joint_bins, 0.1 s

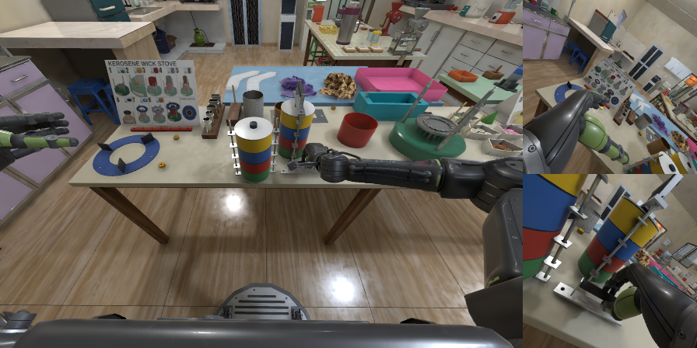R joints 83 45 -106 109 17 -60 93, 571 -166 59, 34 1 -94, 94 1 34, 12, tips 15 33 124, 24 59 126, 6 60 125, -10 40 60, -21 40 55. L joints 1 46 58 139 72 -85 88, 370 378 347, 69 -65 -31, -68 -74 4, 96, tips 15 12 123, 21 -106 124, 4 -106 125, -13 -107 122, -28 -104 102. Torso joints 337. Base. Camera 99 2 542, 65 1 -76, 1 -100 0

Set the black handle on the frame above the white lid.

128 128 128 128 129 128 128 0 128 128 128 128 128 128 128 128 128 128 128 128 128 128 127 128 128 128 128 128 128 128 255 128 128 128 128 128 128 128 128 128 128 128 128 128 128 128 128 128 128 128
